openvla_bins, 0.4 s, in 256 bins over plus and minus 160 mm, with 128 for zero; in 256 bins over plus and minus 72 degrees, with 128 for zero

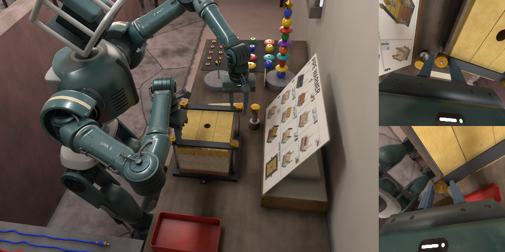R -56 39 1144, 9 73 68, 85 29 -43, 38. L 179 -76 1237, 10 73 68, -99 2 12, 38. Base. Camera 955, -9 -73 -68

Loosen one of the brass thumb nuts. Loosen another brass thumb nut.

129 128 128 130 143 141 88 128 129 128 130 143 141 88 128 128 128
